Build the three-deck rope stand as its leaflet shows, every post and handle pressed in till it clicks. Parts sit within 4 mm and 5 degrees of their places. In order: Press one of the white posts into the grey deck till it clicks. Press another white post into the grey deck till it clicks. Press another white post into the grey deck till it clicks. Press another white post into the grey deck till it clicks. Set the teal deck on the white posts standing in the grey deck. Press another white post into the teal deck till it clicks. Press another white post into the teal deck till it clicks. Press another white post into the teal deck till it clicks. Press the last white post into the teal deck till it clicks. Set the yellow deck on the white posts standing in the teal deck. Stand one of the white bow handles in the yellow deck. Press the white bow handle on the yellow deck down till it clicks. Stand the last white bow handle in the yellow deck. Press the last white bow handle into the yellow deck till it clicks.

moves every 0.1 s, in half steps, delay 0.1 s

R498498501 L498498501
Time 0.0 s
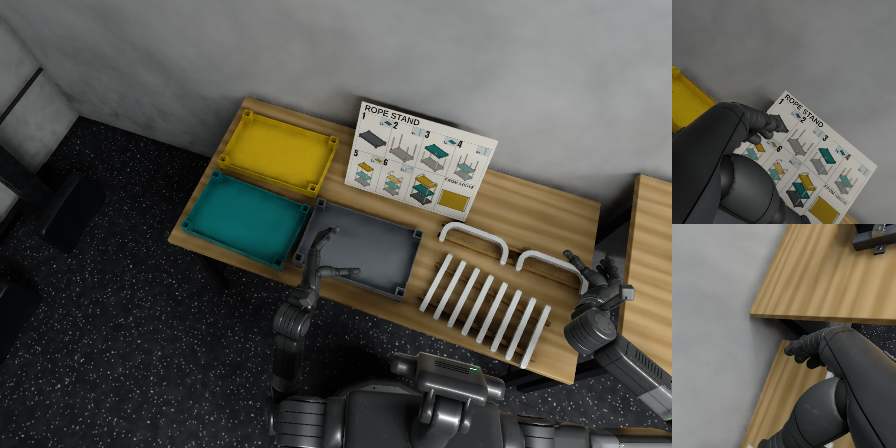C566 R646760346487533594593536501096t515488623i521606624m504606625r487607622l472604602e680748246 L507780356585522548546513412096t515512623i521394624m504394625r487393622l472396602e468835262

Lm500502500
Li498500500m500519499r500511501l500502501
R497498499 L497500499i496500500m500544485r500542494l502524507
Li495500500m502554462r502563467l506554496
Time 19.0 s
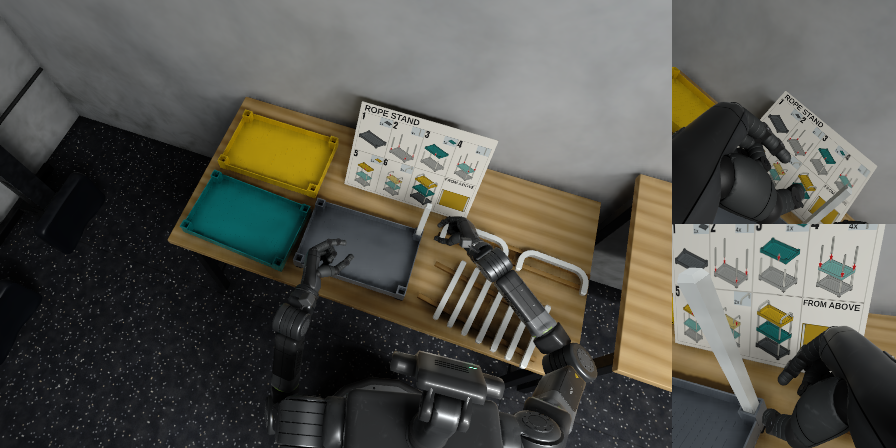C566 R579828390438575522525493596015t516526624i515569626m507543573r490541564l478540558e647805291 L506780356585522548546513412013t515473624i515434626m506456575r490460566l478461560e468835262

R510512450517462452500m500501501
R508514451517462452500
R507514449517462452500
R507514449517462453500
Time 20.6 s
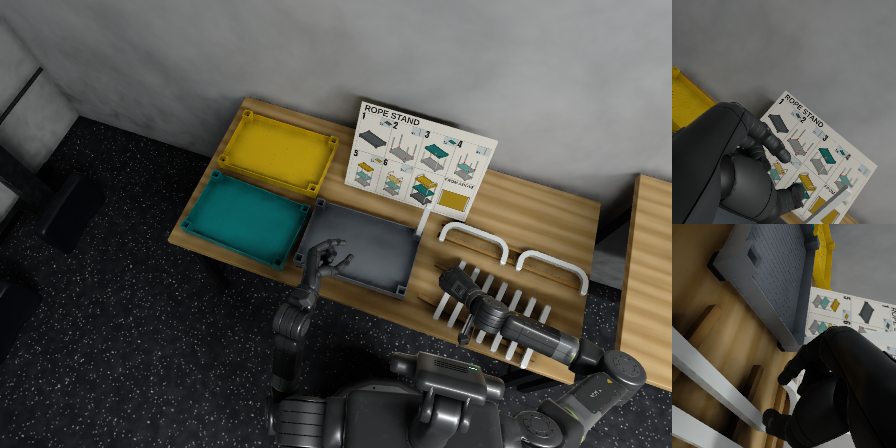C566 R588838355528582550415497552015t516526624i515569626m507544574r490541566l478539559e664789284 L506780356585522548546513412013t515473624i515434626m506456575r490460566l478461560e468835262

R499512496501498497500
R499506498
hold
hold
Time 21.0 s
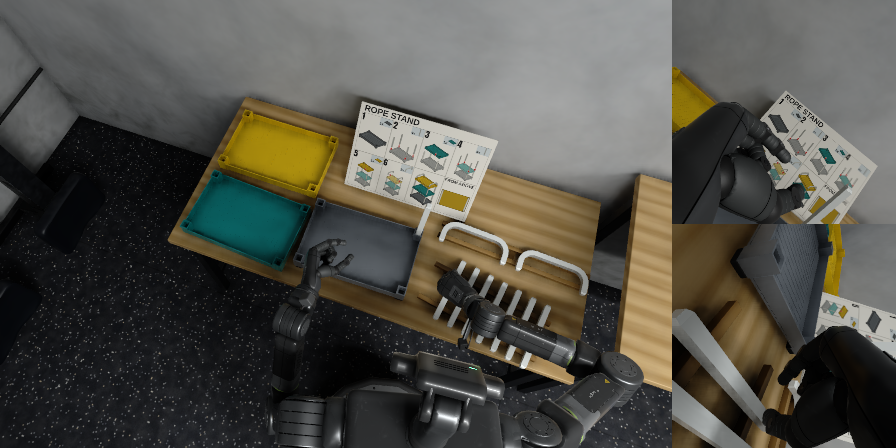C566 R588842354530580552413500549015t516526624i515569626m507544574r490541566l478539559e664791283 L506780356585522548546513412013t515473624i515434626m506456575r490460566l478461560e468835262

hold
R499512498
R499526498
R497544499
R498548501t499501501i500496500
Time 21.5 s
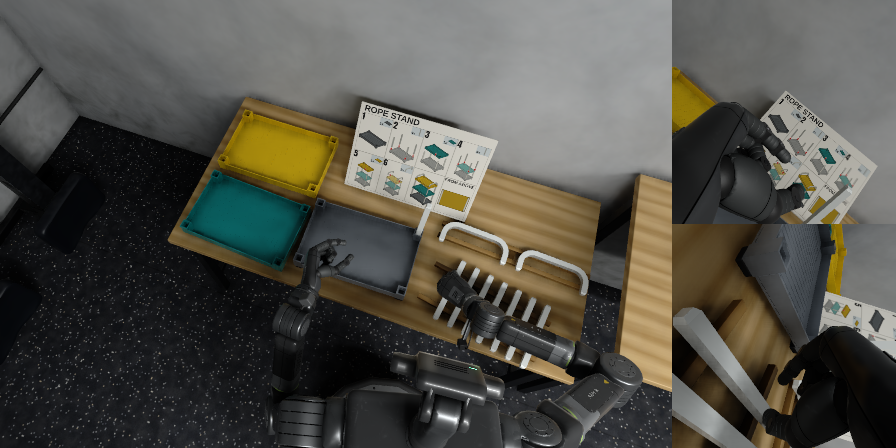C566 R588844354530580552413500549015t516526624i515569626m507544574r490541566l478539559e663792282 L506780356585522548546513412013t515473624i515434626m506456575r490460566l478461560e468835262

R499540498t499504501i500494500
R500524500i500494500
R500512500t500506500i501493500
Rt500506500i501493500
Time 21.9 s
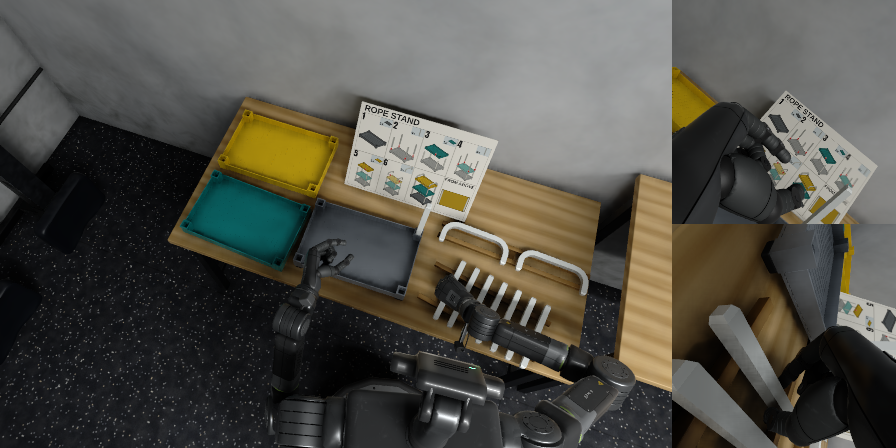C566 R588853355530580552413500549010t515529625i515563626m507544574r490541566l478539559e661796281 L506780356585522548546513412013t515473624i515434626m506456575r490460566l478461560e468835262

Rt500506500i501493500
Rt500504499i500496499
Rt501508497i501492497m500500498r500500499l501500499
R500494500t502512495i502488495m500500497r500500497l501500497
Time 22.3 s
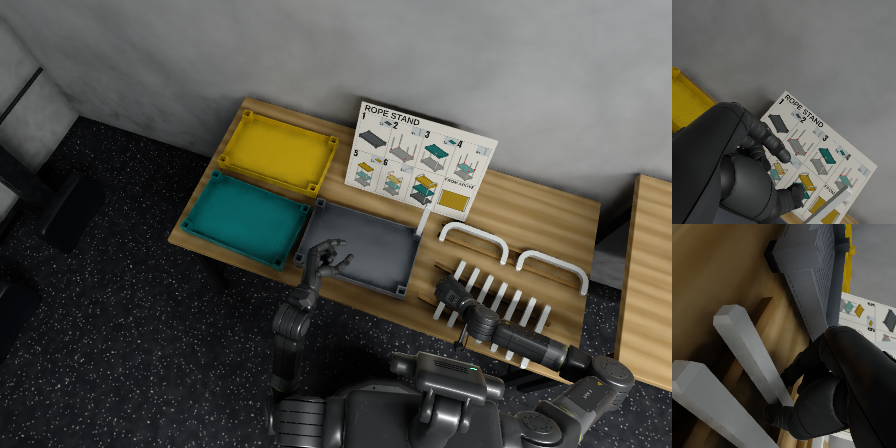C566 R588853355530580552413500549005t515532626i516559627m506544574r490541566l478539559e661796281 L506780356585522548546513412013t515473624i515434626m506456575r490460566l478461560e468835262

R500482500t501513496m500500497
R500464500m500500497r500500497l501500497
R498444501499502503500m500500497r500500497
R496432506496506506500m500500497l500500498e508468516
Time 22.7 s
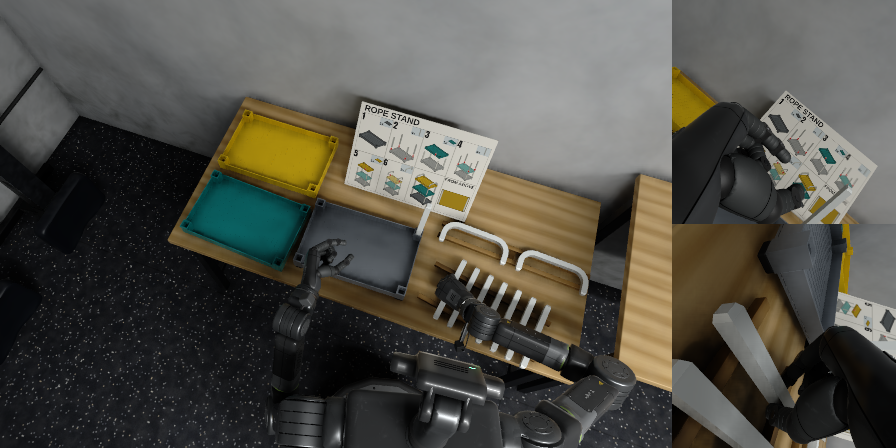C566 R588850355530580552413500549004t515532624i516558626m507544571r490540563l479539556e662795282 L506780356585522548546513412013t515473624i515434626m506456575r490460566l478461560e468835262

R487438517488516521500m500500497r500500497l500500498e500474525
R479448531480528535500
R470450540475534543500m500500497r499501497l500501498
R464442542474534547500
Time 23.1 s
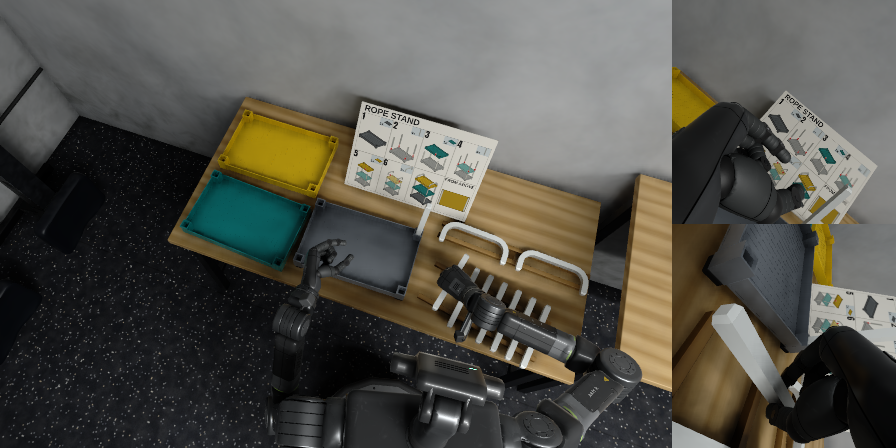C566 R585839358524587543420493559004t515533624i516558626m507544567r491540559l479539554e662790286 L507780356585522548546513412013t515473624i515434626m506456575r490460566l478461560e468835262

R462440543475530549500m500500497l500501498
R464442542478526550500
R471454538482522545500m500501498r500501499l500501499
R477466531486516537500
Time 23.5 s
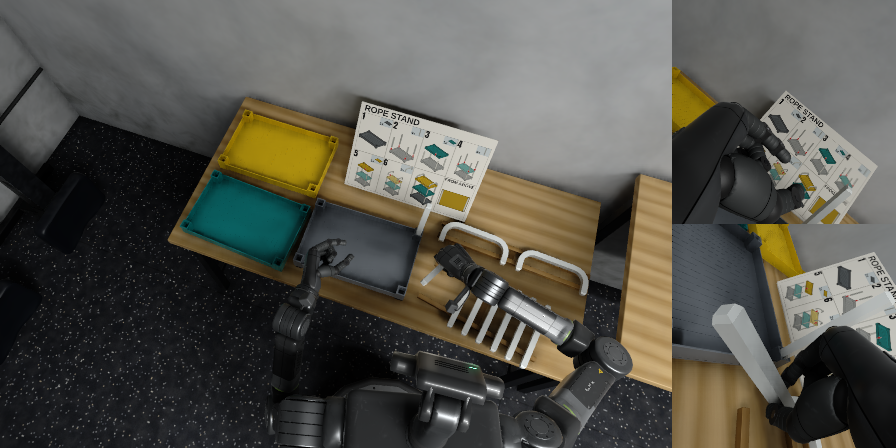C566 R577828366499597524439481577004t515533624i516559626m507544564r490541557l479541552e658790292 L506780356585522548546513412013t515473624i515434626m506456575r490460566l478461560e468835262

R484478521492510526500
R490484514495506517500t502512497r500501499
R496492506497504510500
hold
